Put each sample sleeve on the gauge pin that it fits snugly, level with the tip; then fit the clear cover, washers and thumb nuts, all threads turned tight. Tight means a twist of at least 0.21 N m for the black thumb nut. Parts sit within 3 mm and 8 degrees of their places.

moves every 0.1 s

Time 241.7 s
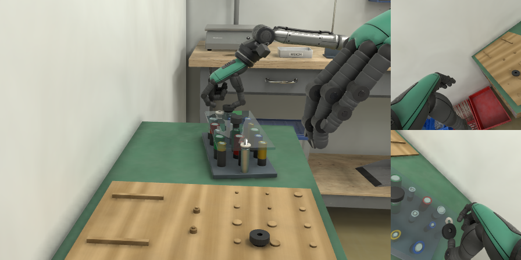C518 R517582545501600499400501493025t517518608i516573608m507543574r490540566l478539560e623541548 L541532348500600500600500499096t515512623i521394624m504394625r487393622l472396602e611533295

R514501496t496506496
R511498488t499502499
R505498487t503499501
hold
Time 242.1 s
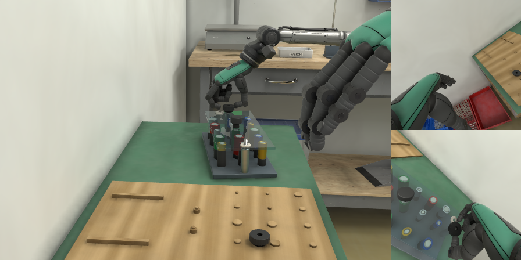C518 R520582541501600500400501493020t514523605i516573608m507543574r490540566l478539560e627537549 L541533347500600500600500499096t515512623i521394624m504394625r487393622l472396602e611533295

Rt502498501
hold
hold
R501499507500500501500
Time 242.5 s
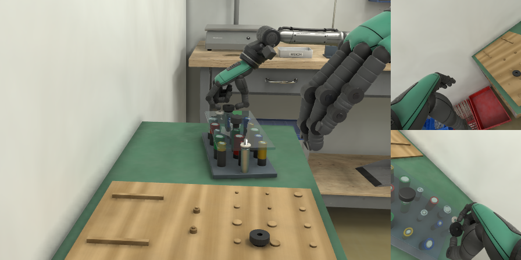C518 R520582541501600499400501493022t516521606i516573608m507543574r490540566l478539560e628537549 L540533347500600500600500499096t515512623i521394624m504394625r487393622l472396602e611533295

R503499514
R512500513
R518500506
R510499497
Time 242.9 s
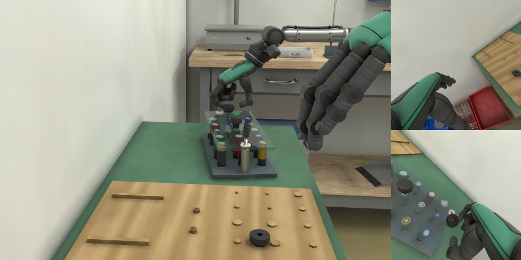C518 R524582546500600499400500493023t516521606i516574608m507543574r490540566l478539560e632533549 L540533347500600500600500499096t515512623i521394624m504394625r487393622l472396602e611533295

R498499488
R495500482
R500500479i501495498
R508500481i501493498
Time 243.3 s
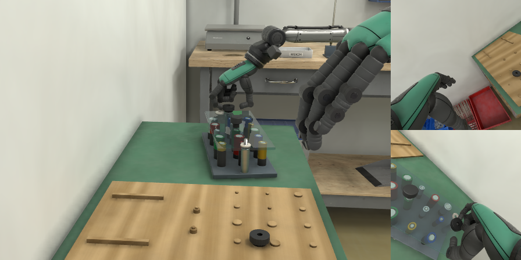C518 R523582541500600499400500493025t516521606i516578609m507543574r490540566l478539560e632533549 L540533347500600499600500499096t515512623i521394624m504394625r487393622l472396602e611533295

R509500485i501492498
R488500490i501490497
R467500495i501492498
R474501503i500499500
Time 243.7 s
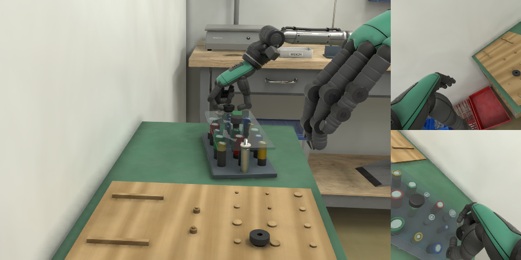C518 R519582536501600499400500493021t516520606i517569606m507543574r490540566l478539560e626539549 L541532347500600500600500499096t515512623i521394624m504394625r487393622l472396602e612533295

R495500511i499503501
R506498517501500501500t499501500
R503499520
R494500520t494503499
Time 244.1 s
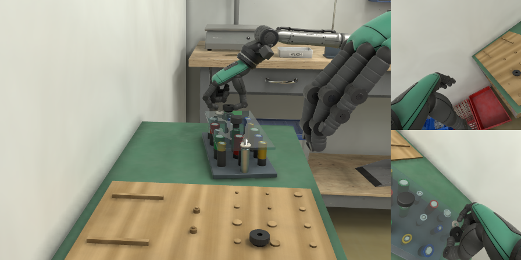C518 R518581541500600500400500493025t522518608i517572607m507543574r490540566l478539560e625539549 L541533347500600500600500499096t515512623i521394624m504394625r487393622l472396602e612533295

R490501516t493504498
R509500511t494505498
R531500504t497505497e534472501
R526498495t501501499e526477499
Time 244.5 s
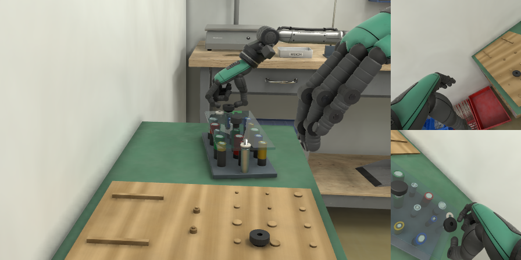C518 R522582546500600500400500493021t514522606i517572607m507543574r490540566l478539560e631534549 L539533347500600500600500499096t515512623i521394624m504394625r487393622l472396602e611533295

R506497488t502499500e504497500
R496502482
R499501479t501499501i501494499
R508501481i501493499
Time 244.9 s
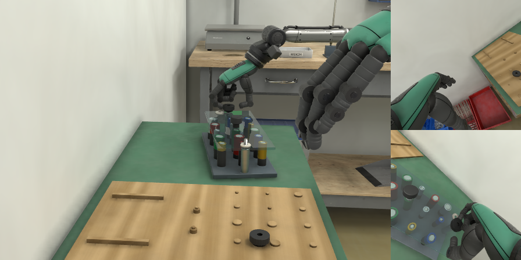C518 R523582541500600499400500493024t516521606i516578608m507543574r490540566l478539560e632534549 L540533348500600499600500499096t515512623i521394624m504394625r487393622l472396602e611533295

R509500486i501493499
R488500491i501491498
R467500495i501493498
R474501503i500499500
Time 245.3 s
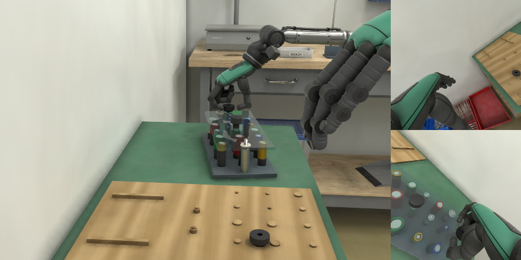C518 R519581536500600500400500493021t516521606i517570607m507543574r490540566l478539560e626539549 L541532347500600500600500499096t515512623i521394624m504394625r487393622l472396602e612533295

R496501511i499503501
R506498517
R503499520i500502500
R494500521t494502499i500501500
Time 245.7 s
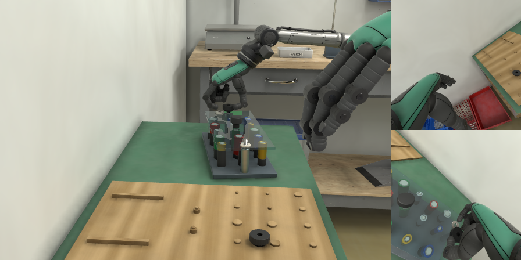C518 R518581539500600500400500493024t522518608i517572608m507543574r490540566l478539560e625539549 L541533347500600500600500499096t515512623i521394624m504394625r487393622l472396602e612533295

R490501517t493504498
R510501511t494505497
R531501503t497505497
R526498495t500501499
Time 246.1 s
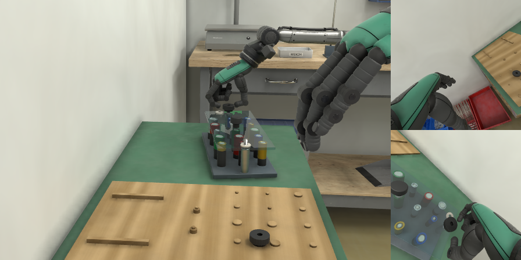C518 R522582546500600500400500493021t514522606i517573608m507543574r490540566l478539560e631534549 L539533348500600500600500499096t515512623i521394624m504394625r487393622l472396602e611533295

R506497488t502499501
R496500483
R499500480i501494498
R507499482i501492498
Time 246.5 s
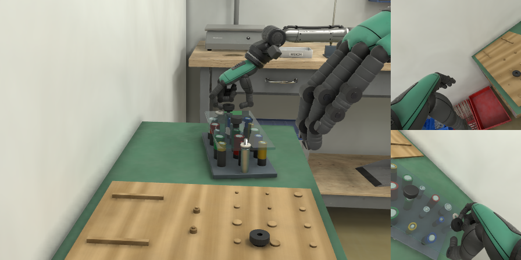C518 R523582542500600499400500493025t516521606i516578609m507543574r490540566l478539560e632533549 L540533348500600499600500499096t515512623i521394624m504394625r487393622l472396602e612533295

R509499486
R488499490i501491498
R467499495i501493497
R474501503i500499500
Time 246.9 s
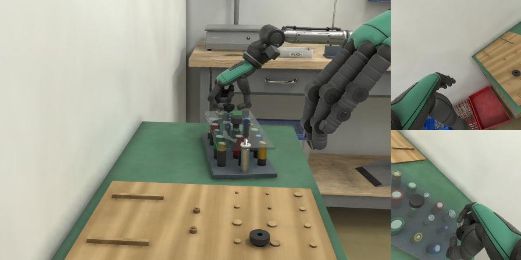C518 R519581536500600500400500493021t516521607i517570607m507543574r490540566l478539560e626539549 L541532347500600500600500499096t515512623i521394624m504394625r487393622l472396602e612533295

R496501511i499503501
R506498517t499501500
R503498520
R493499520t495502499i500501500
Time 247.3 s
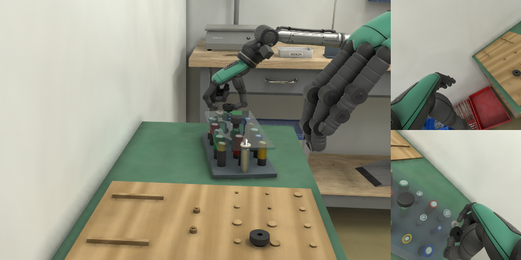C518 R518581540500600500400500493024t521519608i517572608m507543574r490540566l478539560e625539549 L541533347500600500600500499096t515512623i521394624m504394625r487393622l472396602e612533295

R488500517t494504498
R499501509t494505497
R513501499t497505497
R515498491t500502498
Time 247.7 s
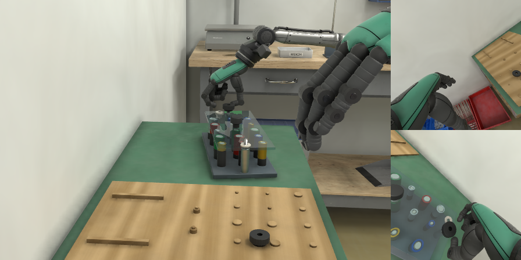C518 R518582545500600499400500493021t514522606i517573608m507543574r490540566l478539560e627538549 L540533347500600500600500499096t515512623i521394624m504394625r487393622l472396602e611533295

R508498486t502500500
R502500491t503499501
R500501497
Rt501499501
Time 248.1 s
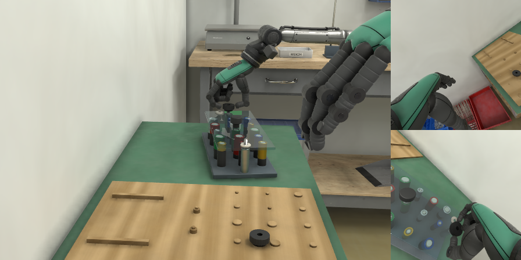C518 R520581541500600500400500493021t516522606i517573608m507543574r490540566l478539560e628536549 L540533347500600500600500499096t515512623i521394624m504394625r487393622l472396602e612533295

hold
hold
R500499500
hold
R500499500
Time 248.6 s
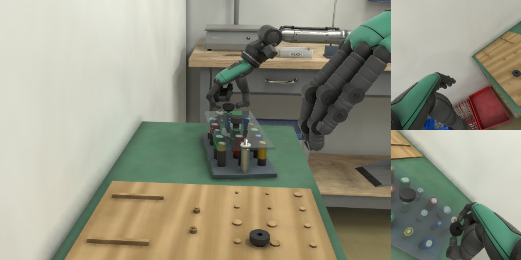C518 R520581541500600500400500493022t517521607i517573608m507543574r490540566l478539560e628536549 L540533347500600500600500499096t515512623i521394624m504394625r487393622l472396602e612533295

hold
hold
R500499507
R502499514
R511500513
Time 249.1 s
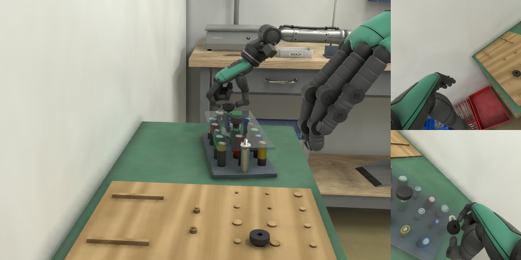C518 R520581544500600500400500493022t517521607i517573608m507543574r490540566l478539560e629536549 L540533347500600500600500499096t515512623i521394624m504394625r487393622l472396602e612533295

R519500506
R511499497
R498499488
R495500482i501496499
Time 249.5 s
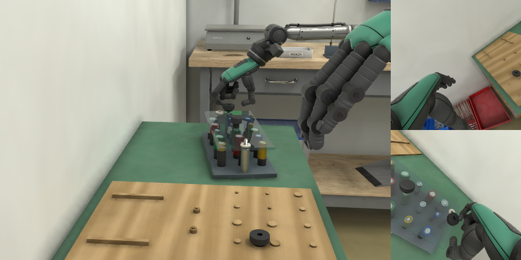C518 R524581545500600500400500494024t517521607i516577609m507543574r490540566l478539560e632532549 L540533348500600499600500499096t515512623i521394624m504394625r487393622l472396602e611533295

R499500479i501494499
R507500480
R509500484i502491498
R489500490i502490498
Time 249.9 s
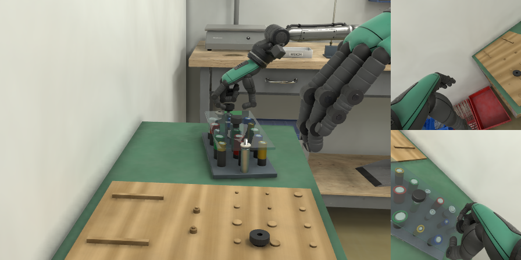C518 R525581537500600500400500493024t517521607i517575608m507543574r490540566l478539560e633531549 L540533347500600500600500499096t515512623i521394624m504394625r487393622l472396602e612533295

R467500495i501492498
R474501503i500499500
R495500511i499503501
R506498517i499504501
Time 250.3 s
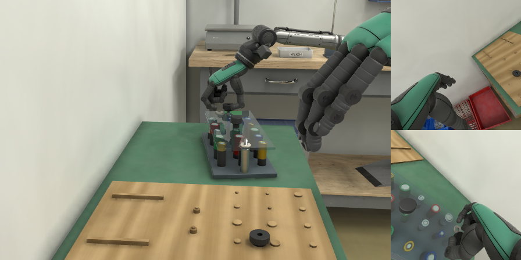C518 R517581537501600499400501493021t520520607i517570607m507543574r490540566l478539560e625540549 L540533347500600500600500499096t515512623i521394624m504394625r487393622l472396602e611533295

R503499520t496501499i499503500
R494500520t494502499
R490500517t493503498i500501500
R509500511t493505497
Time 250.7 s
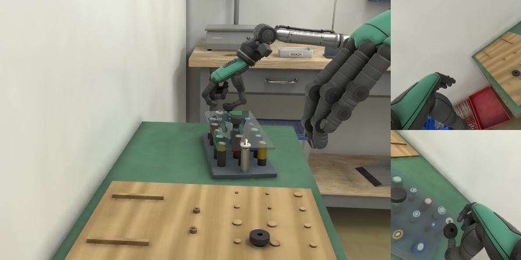C518 R517581545500600500400500493025t517518608i517573607m507543574r490540566l478539560e624540549 L541532347500600500600500499096t515512623i521394624m504394625r487393622l472396602e612533295

R531501503
R526498495t500501499
R507497488t503499501
R496500483
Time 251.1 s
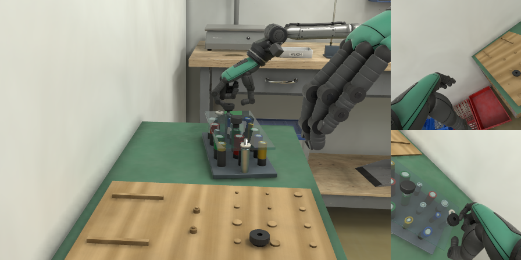C518 R524580545500600500400500494024t515522606i516579609m507543574r490540566l478539560e632531549 L541532347500600500600500499096t515512623i521394624m504394625r487393622l472396602e612533295

R498500480i501493498
R507499481i501492498
R509499485i501492498
R489499490i502491497
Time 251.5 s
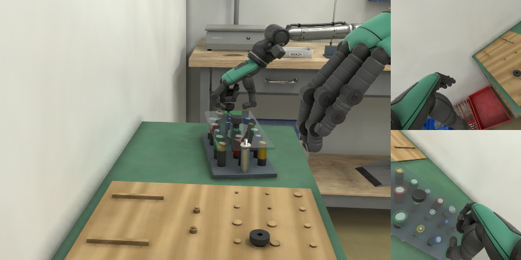C518 R525581537500600500400500493024t517521606i516576608m507543574r490540566l478539560e633530548 L540533347500600500600500499096t515512623i521394624m504394625r487393622l472396602e612533295

R467499495i501492497
R474501503i500499500
R495501511i499503501
R506498517
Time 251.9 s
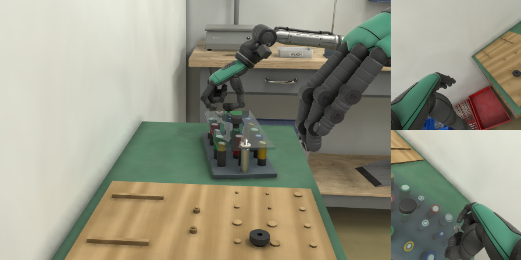C518 R517581537501600499400501493022t520520607i517570607m507543574r490540566l478539560e625540549 L540533347500600500600500499096t515512623i521394624m504394625r487393622l472396602e611533295

R503499520
R494500520t494502499i500501501
R490501517t493504498
R510500511t494505497
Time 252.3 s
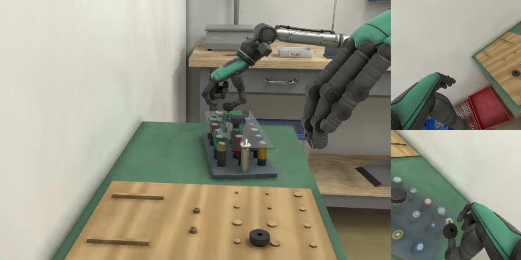C518 R517580545500600500400500493025t516518608i517573608m507543574r490540566l478539560e624541549 L541532347500600500600500499096t515512623i521394624m504394625r487393622l472396602e612533295

R531501503t497505497e534461500
R526498495t501501500
R507497489t502499501
R497500483i501497498
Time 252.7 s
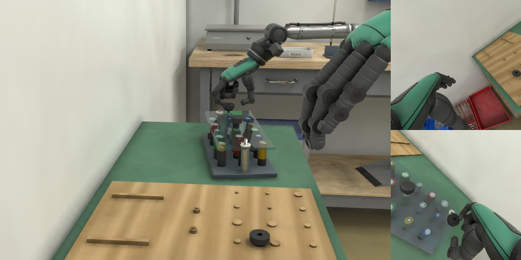C518 R524580545500600500400500494024t515522606i516578609m507543574r490540566l478539560e632531549 L541532347500600500600500499096t515512623i521394624m504394625r487393622l472396602e612533295

R498500479i501493497
R507500481
R511499486i501491498
R500499493
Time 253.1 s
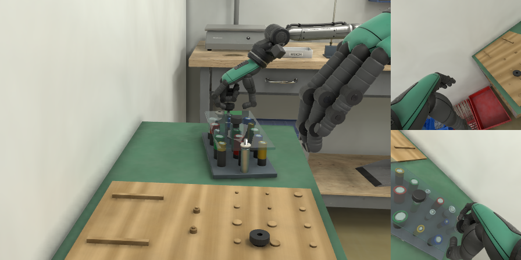C518 R525580537500600500400500493024t516521606i516577608m507543574r490540566l478539560e633530548 L540533347500600500600500499096t515512623i521394624m504394625r487393622l472396602e612533295

R485500501i501491498
R484501509
R492501515i500502501
R498499511i499504501
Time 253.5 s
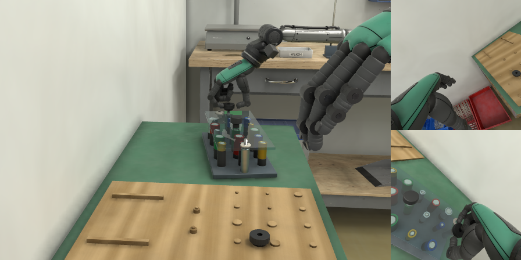C518 R520581540500600499400500493020t516521606i517569607m507543574r490540566l478539560e629535549 L540533347500600500600500499096t515512623i521394624m504394625r487393622l472396602e612533295

Ri499504501
hold
hold
hold
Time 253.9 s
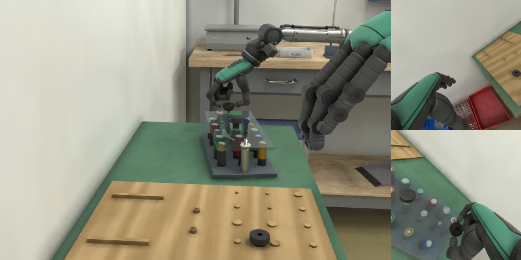C518 R520580541500600500400500493022t516521606i517573608m507543574r490540566l478539560e628535549 L540533347500600500600500499096t515512623i521394624m504394625r487393622l472396602e612533295

hold
R500499507
R502500514
R511500513
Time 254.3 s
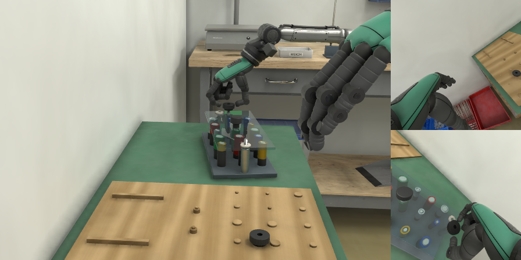C518 R520580544500600500400500493022t516521606i517573608m507543574r490540566l478539560e629535549 L540533347500600500600500499096t515512623i521394624m504394625r487393622l472396602e612533295

R519500507
R511499497
R498499488
R495500481i501496499
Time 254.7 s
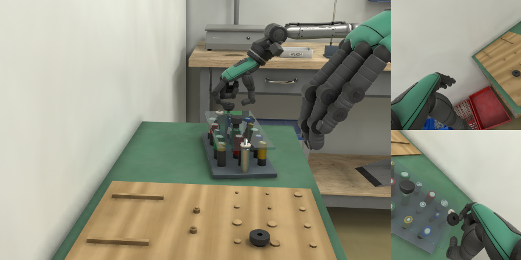C518 R524580545500600500400500494024t516521606i516577609m507543574r490540566l478539560e632531549 L540533348500600499600500499096t515512623i521394624m504394625r487393622l472396602e612533295

R499500479
R508500481i501493498
R511500485i501492498
R499500493i501490498
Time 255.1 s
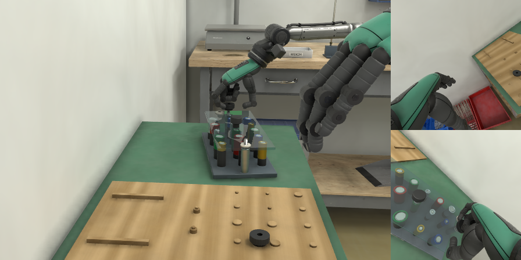C518 R524580538500600500400500493025t516521606i516579609m507543574r490540566l478539560e633529548 L540533347500600500600500499096t515512623i521394624m504394625r487393622l472396602e612533295

R485500501i501491498
R484500509
R492500514i500500499
R498499511i499504501
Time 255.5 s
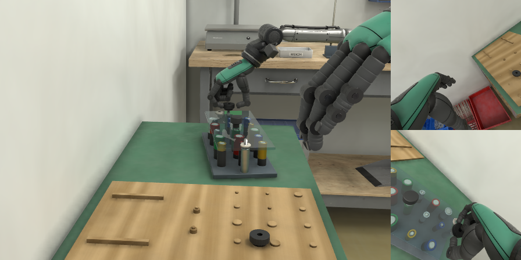C518 R520581540500600499400500493020t516521606i517569606m507543574r490540566l478539560e629535549 L540533347500600500600500499096t515512623i521394624m504394625r487393622l472396602e612533295

hold
Ri499503501
hold
Ri500501500
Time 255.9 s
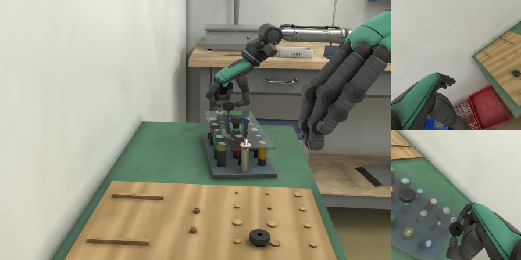C518 R520580541500600500400500493022t516521606i517573607m507543574r490540566l478539560e628535549 L540533347500600500600500499096t515512623i521394624m504394625r487393622l472396602e612533295

hold
R501499500500510500500
R501500499500528500500
R501500499500541500500
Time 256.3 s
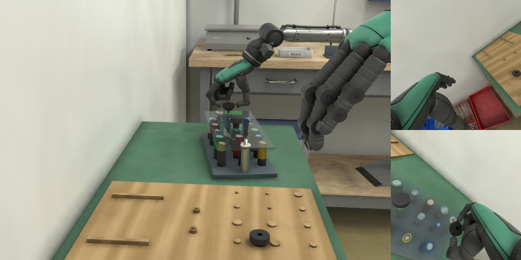C518 R520580541500600500400500504022t516521606i517573607m507543574r490540566l478539560e629535549 L540533347500600500600500499096t515512623i521394624m504394625r487393622l472396602e612533295

R500499499500546501500
R500498500501537502500
R500499500501519501500
hold
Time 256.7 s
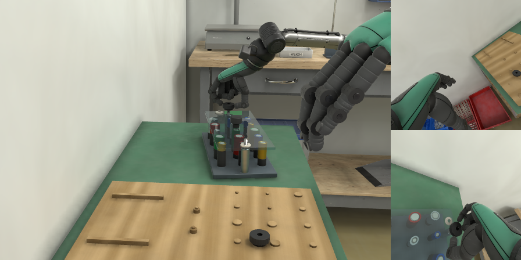C518 R521580541499600500418499558022t516521606i517573607m507543574r490540566l478539560e624540549 L540533347500600500600500499096t515512623i521394624m504394625r487393622l472396602e612533295

hold
hold
hold
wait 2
R500501500
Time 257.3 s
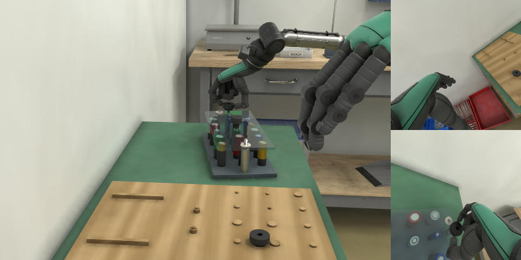C518 R521581541500600500419500558022t516521606i517573607m507543574r490540566l478539560e624540549 L540533347500600500600500499096t515512623i521394624m504394625r487393622l472396602e612533295

hold
hold
hold
Rt501505500i500495500
hold
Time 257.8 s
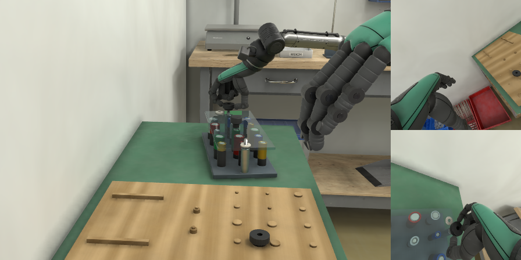C518 R521581541500600500419500558019t517523607i517571608m507543574r490540566l478539560e624540549 L540533347500600500600500499096t515512623i521394624m504394625r487393622l472396602e612533295

Ri501495500
Ri500499500
Rt500499499i500498499
Rt500502498i501495498m500500498r500500498l501500498
Rt500505498i501492497m500500497r500500497
R501499499m500500497l501501497
